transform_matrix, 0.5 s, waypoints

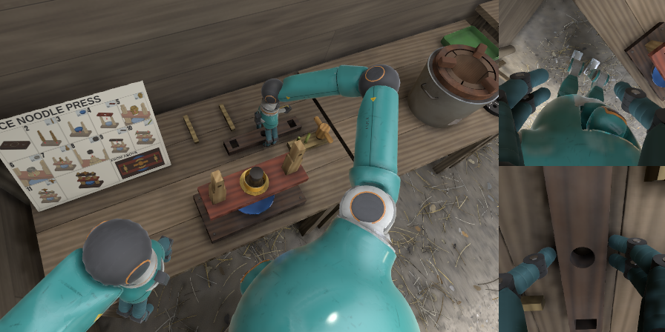R 485 -426 24, -1 0 -100, -93 37 1, 57, tips 0 -38 146, 12 36 147, -12 38 147. L 291 148 402, 0 1 -100, 39 -92 -1, 71, tips 0 45 146, 12 -43 147, -12 -43 147. Base. Camera 156 127 1020, 25 -38 -89, -73 -68 9
right matrix: -0.369 -0.929 -0.005 0.485 -0.929 0.369 0.003 -0.426 0.000 0.006 -1.000 0.024; gripper: 0.057; thumb: 0.000 -0.038 0.146; index: 0.012 0.036 0.147; middle: -0.012 0.038 0.147
left matrix: 0.921 0.391 -0.004 0.291 0.391 -0.921 0.007 0.148 -0.001 -0.008 -1.000 0.402; gripper: 0.071; thumb: 0.000 0.045 0.146; index: 0.012 -0.043 0.147; middle: -0.012 -0.043 0.147
base: 0.000 0.000 0.000

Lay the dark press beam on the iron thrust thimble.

right matrix: -0.369 -0.929 -0.005 0.484 -0.929 0.369 0.002 -0.426 0.000 0.005 -1.000 0.022; gripper: 0.031; thumb: 0.000 -0.018 0.141; index: 0.012 0.020 0.144; middle: -0.012 0.021 0.144
